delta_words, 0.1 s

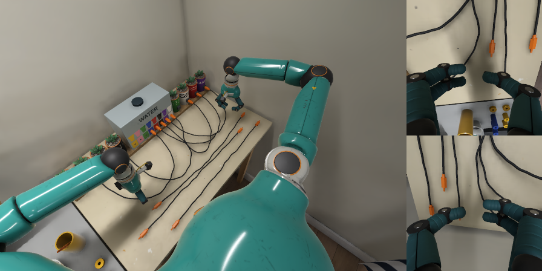R 115 687 666, 3 100 -1, -87 4 49, 26, tips 0 -22 130, 12 21 131, -12 20 131. L -244 687 249, 0 100 -1, 63 0 -78, 25, tips 0 21 129, 12 -21 131, -12 -21 131. Base. Camera 786, -1 81 59, 100 2 0

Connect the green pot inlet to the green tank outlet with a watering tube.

R right 42 down 4 away 18 cw 7 tipleft 1t500500500i500500500m500500500 L right 23 down 5 near 6 ccw 7t500500500i500500500m500500500 B500500500
